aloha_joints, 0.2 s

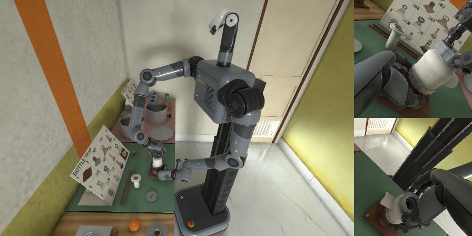R joints 78 27 -128 72 -39 59 35, 368 -78 154, -1 -1 -100, -99 11 1, 50, tips 17 12 124, 26 78 125, 6 79 126, -13 40 66. L joints -8 8 -52 63 33 19 54, 366 -66 42, 16 -91 -37, -97 -22 12, 35, tips 16 -12 124, 27 -82 125, 6 -45 64, -14 -43 57. Torso joints 878. Base. Camera 501 663 930, -28 -79 -54, -95 30 4
[-0.139, 0.139, -0.910, 1.105, 0.570, 0.325, 0.937, 0.36, 0.016, -0.012, 0.124, 0.027, -0.082, 0.125, 0.006, -0.045, 0.064, -0.014, -0.043, 0.057, 1.357, 0.480, -2.237, 1.262, -0.679, 1.029, 0.611, 0.52, 0.017, 0.012, 0.124, 0.026, 0.078, 0.125, 0.006, 0.079, 0.126, -0.013, 0.040, 0.066, 0.878, 0.000, 0.000, 0.000]

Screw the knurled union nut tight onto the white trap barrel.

[-0.140, 0.138, -0.909, 1.104, 0.569, 0.327, 0.934, 0.20, 0.021, -0.044, 0.117, 0.024, -0.051, 0.117, 0.006, -0.044, 0.064, -0.013, -0.043, 0.056, 1.321, 0.573, -2.209, 1.324, -0.616, 0.922, 0.736, 0.35, 0.019, 0.036, 0.120, 0.025, 0.069, 0.123, 0.006, 0.068, 0.122, -0.013, 0.040, 0.063, 0.878, 0.000, 0.000, 0.000]
